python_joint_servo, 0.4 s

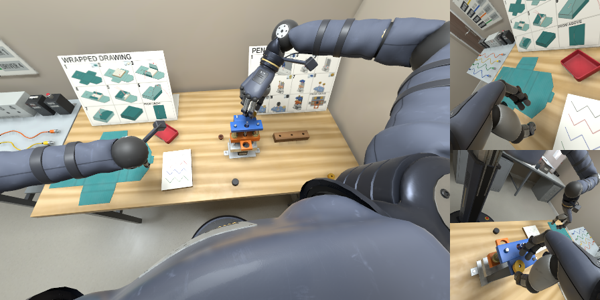R joints 103 61 -114 97 -45 75 88, 442 -261 220, -1 3 -100, -43 90 3, 29, tips 15 25 124, 24 69 125, 6 69 125, -10 40 66, -21 39 60. L joints 82 38 -107 127 43 -101 130, 440 159 132, 0 0 -100, -80 -60 0, 30, tips 15 -24 124, 24 -70 125, 6 -69 125, -10 -40 67, -21 -39 60. Torso joints 748. Base. Head -21 61. Camera 111 -24 642, 46 -18 -87, -36 -93 0
right.servo_j([1.801, 1.071, -1.989, 1.698, -0.790, 1.304, 1.538])
right.gripper.move(0.029)
right.move_thumb(0.015, 0.025, 0.124)
right.move_index(0.024, 0.069, 0.125)
right.move_middle(0.006, 0.069, 0.125)
right.move_ring(-0.010, 0.040, 0.066)
right.move_little(-0.021, 0.039, 0.060)
left.servo_j([1.429, 0.655, -1.863, 2.210, 0.750, -1.756, 2.267])
left.gripper.move(0.030)
left.move_thumb(0.015, -0.024, 0.124)
left.move_index(0.024, -0.070, 0.125)
left.move_middle(0.006, -0.069, 0.125)
left.move_ring(-0.010, -0.040, 0.067)
left.move_little(-0.021, -0.039, 0.060)
torso.move(0.748)
base.move(0.000, 0.000, 0.000)
head.move(-0.372, 1.058)

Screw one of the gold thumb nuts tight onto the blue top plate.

right.servo_j([1.778, 0.987, -2.004, 1.625, -0.787, 1.414, 1.349])
right.move_thumb(0.015, 0.024, 0.124)
right.move_index(0.023, 0.069, 0.125)
right.move_middle(0.006, 0.068, 0.125)
right.move_little(-0.021, 0.039, 0.059)
left.servo_j([1.427, 0.653, -1.865, 2.209, 0.748, -1.756, 2.269])
left.gripper.move(0.031)
left.move_middle(0.005, -0.069, 0.125)
torso.move(0.749)
head.move(-0.370, 1.057)
